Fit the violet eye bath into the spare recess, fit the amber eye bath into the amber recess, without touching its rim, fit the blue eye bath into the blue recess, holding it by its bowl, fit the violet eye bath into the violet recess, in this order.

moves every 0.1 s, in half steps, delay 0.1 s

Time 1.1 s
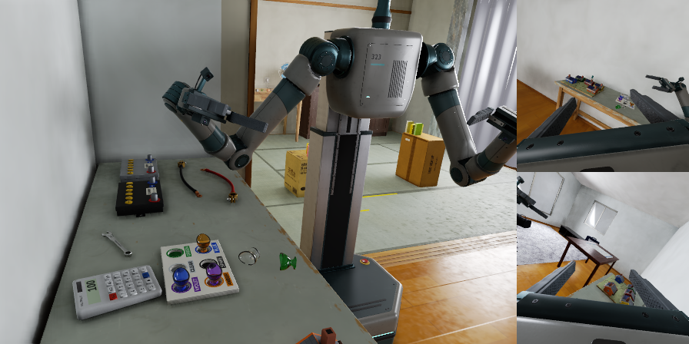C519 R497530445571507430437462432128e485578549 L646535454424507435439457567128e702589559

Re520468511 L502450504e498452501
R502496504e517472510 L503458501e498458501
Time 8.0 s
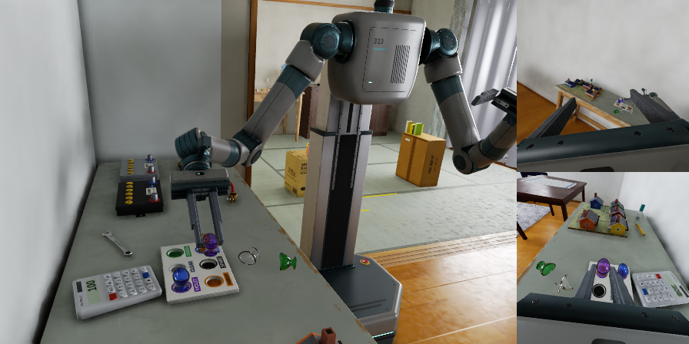C519 R481588410526556421405500468031e494572541 L646524455424507435439457567128e702578560

hold
hold
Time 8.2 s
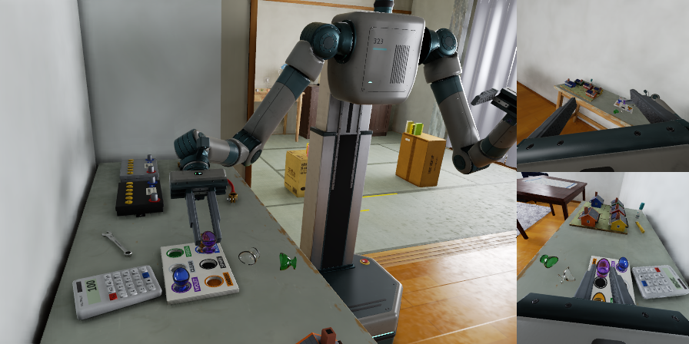C519 R480591413527555421405500468031e495572543 L646524455424507435439457567128e702578560

hold
hold
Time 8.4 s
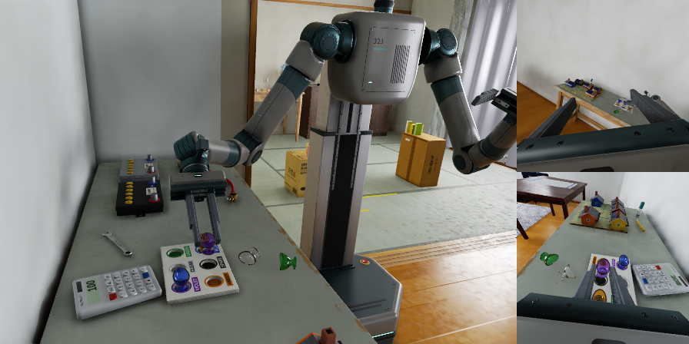C519 R480591414527555421405500468031e495573543 L646524454424507435439457567128e702578560

R502514504
R501530502
